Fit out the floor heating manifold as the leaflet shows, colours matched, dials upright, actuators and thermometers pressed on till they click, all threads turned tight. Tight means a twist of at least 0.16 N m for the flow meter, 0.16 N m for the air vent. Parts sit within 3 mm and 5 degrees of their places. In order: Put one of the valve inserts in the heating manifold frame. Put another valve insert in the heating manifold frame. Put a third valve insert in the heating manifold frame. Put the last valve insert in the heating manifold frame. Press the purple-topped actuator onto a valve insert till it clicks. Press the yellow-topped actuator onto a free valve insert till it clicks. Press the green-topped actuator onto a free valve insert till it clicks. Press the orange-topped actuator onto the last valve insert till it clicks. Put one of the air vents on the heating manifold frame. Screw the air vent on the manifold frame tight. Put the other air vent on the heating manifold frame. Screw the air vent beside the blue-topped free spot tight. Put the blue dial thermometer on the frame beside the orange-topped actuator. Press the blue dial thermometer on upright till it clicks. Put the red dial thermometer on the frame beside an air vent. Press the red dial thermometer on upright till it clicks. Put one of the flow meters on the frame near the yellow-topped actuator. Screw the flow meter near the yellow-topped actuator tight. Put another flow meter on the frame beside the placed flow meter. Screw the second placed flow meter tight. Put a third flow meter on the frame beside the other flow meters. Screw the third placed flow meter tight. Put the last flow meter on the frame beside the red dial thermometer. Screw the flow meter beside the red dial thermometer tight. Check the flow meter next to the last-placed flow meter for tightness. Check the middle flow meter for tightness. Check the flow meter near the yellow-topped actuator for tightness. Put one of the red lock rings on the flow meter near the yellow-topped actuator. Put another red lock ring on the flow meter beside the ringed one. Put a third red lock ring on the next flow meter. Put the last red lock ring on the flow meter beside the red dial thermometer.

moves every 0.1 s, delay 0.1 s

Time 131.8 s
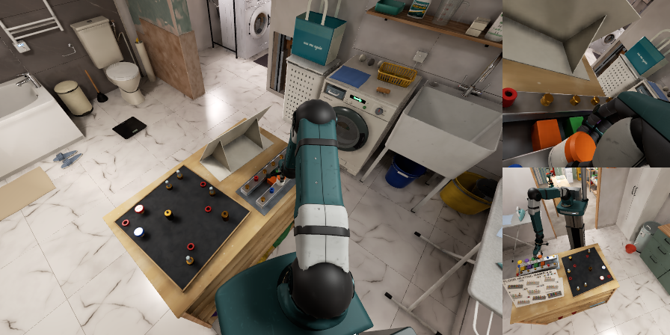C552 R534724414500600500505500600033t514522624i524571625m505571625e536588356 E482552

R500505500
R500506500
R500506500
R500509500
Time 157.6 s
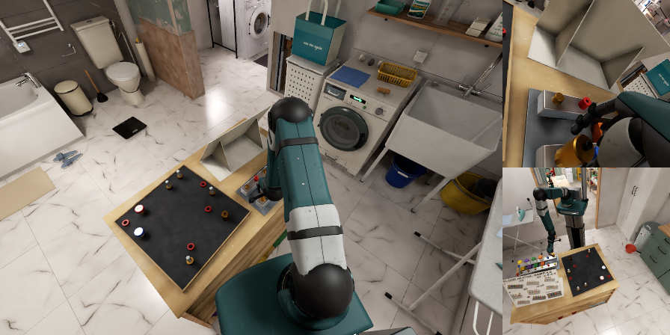C552 R512724389500600500486500599009t498530625i534564626m506544570e521584354 E482552

Rt513516498i490484495
Rt513509499i492489496
Rt513508499
Rt514509498i492489495
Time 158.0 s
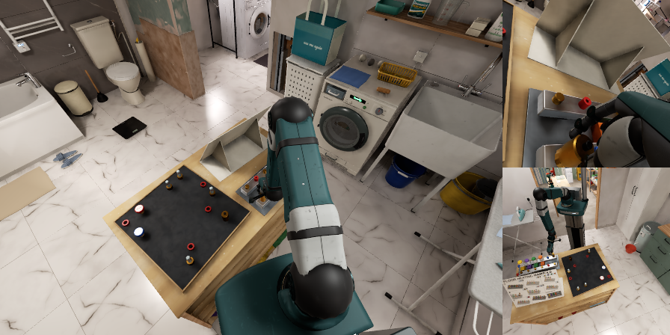C552 R512724389500600500486500599005t502533625i530561626m506544570e521584354 E482552

Rt515511497i492488495
Rt515512496i491488494
Rt515514495i492486494
Rt515516495i493485495
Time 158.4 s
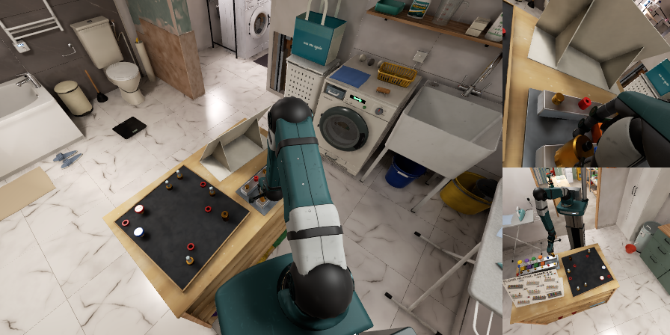C552 R512725389500600500486500599011t507528625i524565626m506544570e521584354 E482552

Ri495484495
Rt510518494
Rt504499499i497501499
R500500500t502496499i498504499
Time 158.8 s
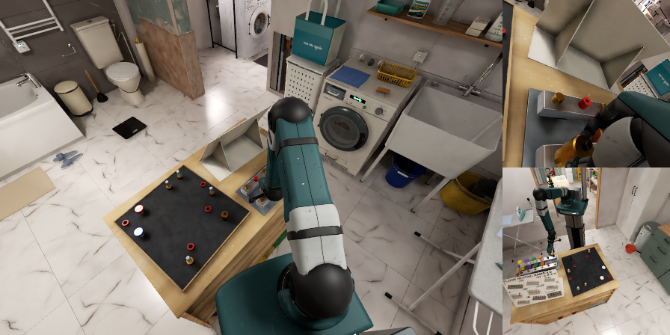C552 R512725389500600500486500599015t516526625i516568626m506544570e521584354 E482552

Rt501496500i500504500
Rt494497500i506502500
Rt486501500i514498500
Rt481507500i517493500
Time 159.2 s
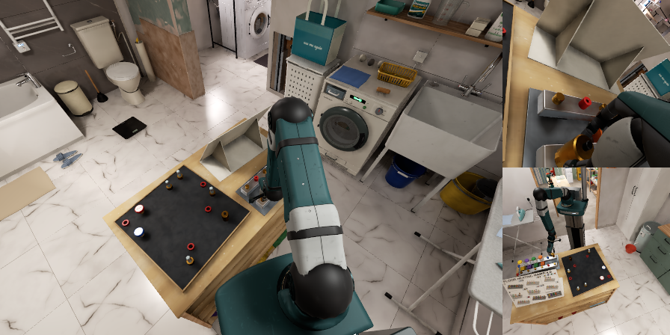C552 R512725389500600500486500599021t514522625i518572626m506544570e521584354 E482552

Rt485510500i513492500
Rt495511500i505490500
Rt507514499i496487497
Rt513516498i491484495
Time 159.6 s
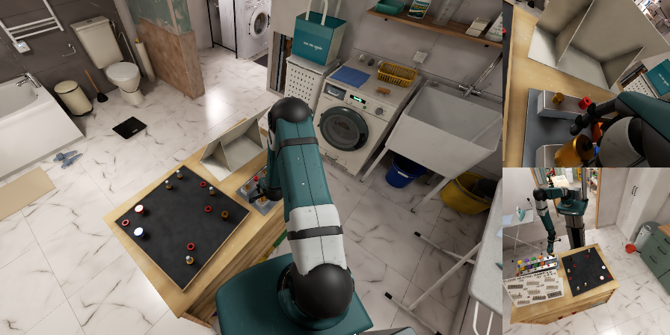C552 R512725389500600500486500599007t498531625i533562626m506544570e521584354 E482552

R500500500t515511499i492487496
Ri492488496
R500500500t515511498i492488495
Rt515512497i491488495
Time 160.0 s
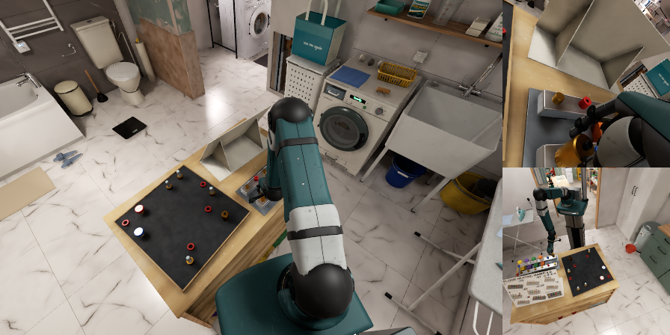C552 R512725389500600500486500599006t502531625i531561626m506544570e521584354 E482552

Rt515513496i491488495
Rt515514495i491487494
Rt515516495i492485495
Ri494484495
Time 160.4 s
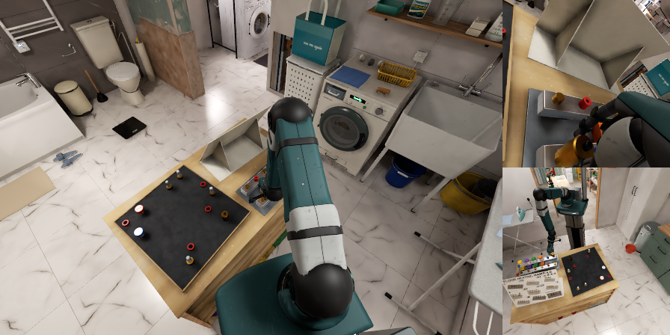C552 R512725389500600500486500599013t509527625i522566626m506544570e521584354 E482552

Rt511519494
Rt505500499i497501499
Rt503497499i498503499
Rt501496500i498504500
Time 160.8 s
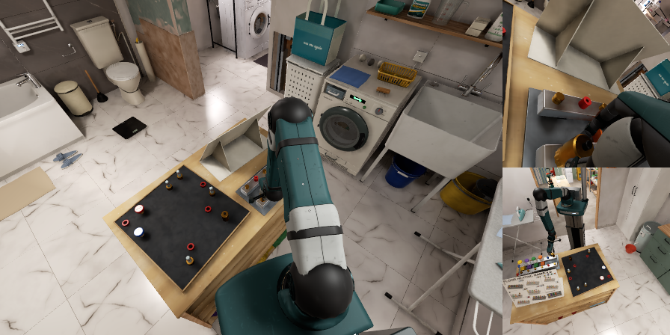C552 R512725389500600500486500599016t517525625i515569626m506544570e521584354 E482552

Rt497497500i503503500
Rt489500500i511500500
Rt482505500i517495500
Rt482508500i516492500
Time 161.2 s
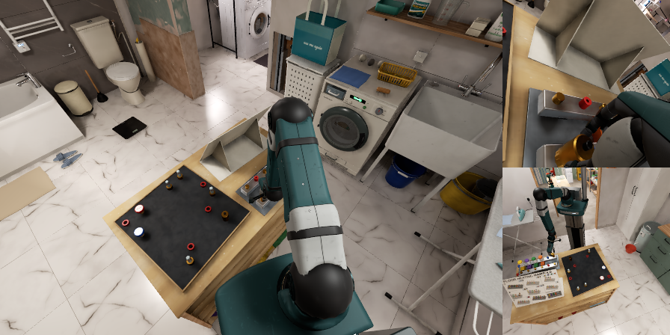C552 R512725389500600500486500599019t508523625i525571626m506544570e521584354 E482552

Rt491510500i509491500
Rt502513499i499488498
Rt511516498i492484496
Rt513516498i491484495
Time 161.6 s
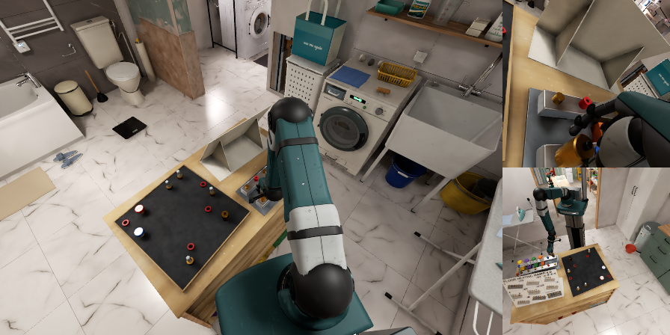C552 R512725389500600500486500599005t499533625i533561625m506544570e521584354 E482552

Rt514510499i492488496
Rt515510499i492488496
Rt515510497i491488495
Rt515512497i491488495
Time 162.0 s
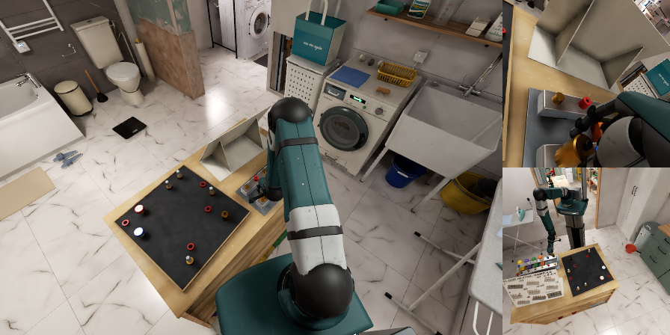C552 R512725389500600500486500599008t503530625i529562626m506544570e521584354 E482552

Rt515514495i491487494
Rt515515495i492486494
Rt515517495i494485495
Ri496483495
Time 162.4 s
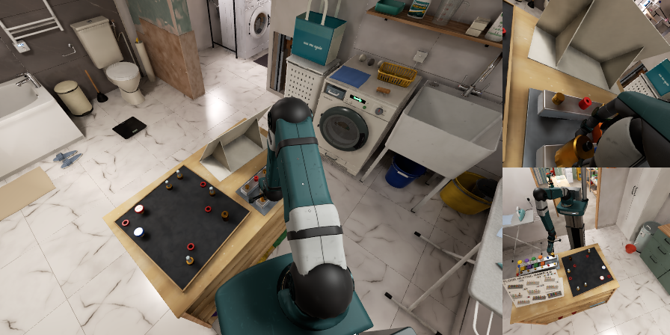C552 R512725389500600500486500599014t510527625i520567626m506544570e521584354 E482552

Rt510519494i498483495
Rt504498500i497502500
Rt502495500i498504500
Rt498496500i501504500
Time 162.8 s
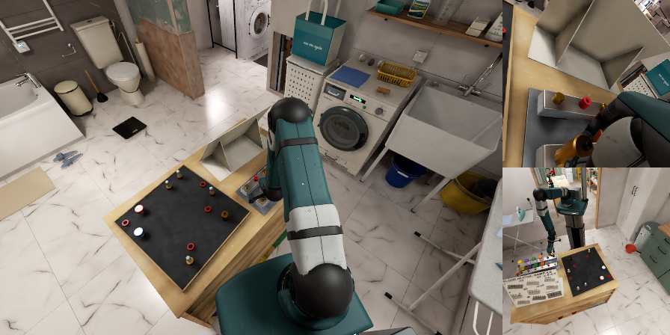C552 R512725389500600500486500599016t517525625i515569626m506544570e521584354 E482552

Rt492498500i508502500
Rt484503500i515497500
Rt482507500i518493500
Rt487509499i512491499
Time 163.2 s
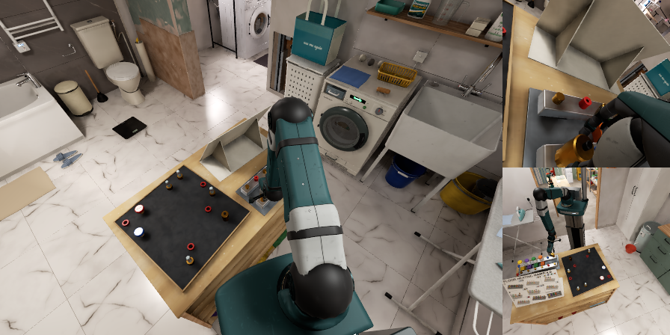C552 R512725389500600500486500599019t507523625i525571626m506544570e521584354 E482552

Rt498512499i503489498
Rt508515499i494485497
Rt513516498i491484496
Rt514511499i492488496
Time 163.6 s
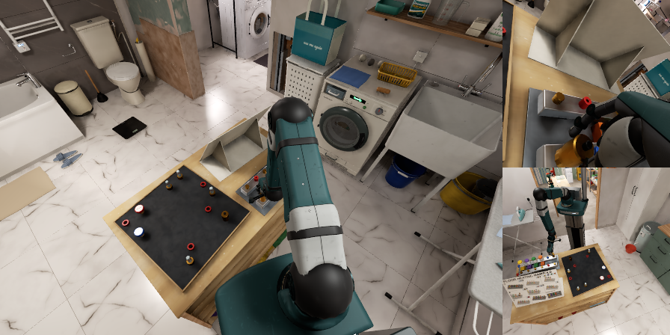C552 R512725389500600500486500599004t500533625i532560625m506544570e521584354 E482552

Rt514510499
Rt514511498i491489495
R500501500t515512497
Rt516513496i491488495
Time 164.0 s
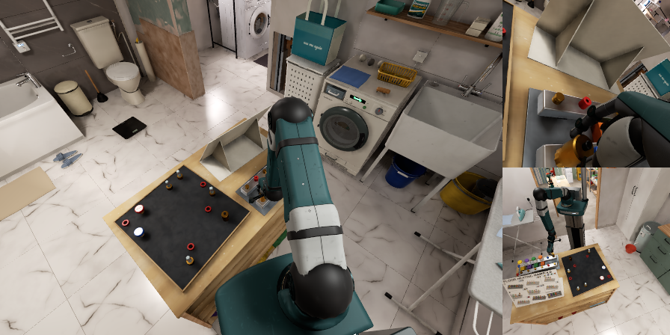C552 R512725389500600500486500599009t504529625i528563626m506544570e521584354 E482552

Rt515515495i491487495
Rt515516495
Ri494484495
Rt510519494
